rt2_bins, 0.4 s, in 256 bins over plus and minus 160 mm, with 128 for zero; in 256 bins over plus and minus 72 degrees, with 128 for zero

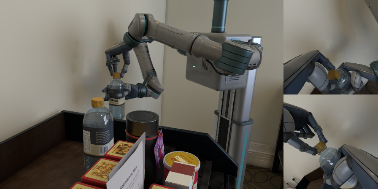R 574 32 172, 74 67 -5, 67 -74 9, 35, tips 15 20 121, 21 79 123, 3 59 123, -12 70 119, -28 93 103. L 546 4 247, 15 4 -99, -56 82 -5, 25, tips 15 -19 122, 24 -57 122, 7 -60 124, -8 -29 64, -17 -31 56. Camera 859 939 447, -40 -87 -28, -91 41 2

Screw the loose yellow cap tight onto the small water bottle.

0 128 128 128 128 128 128 201 128 128 128 128 128 128 128 128 128 128 128 128 128 128 128 124 128 128 129 128 61 228 128 128 128 128 128 128 128 128 128 128 128 128 128 128 128
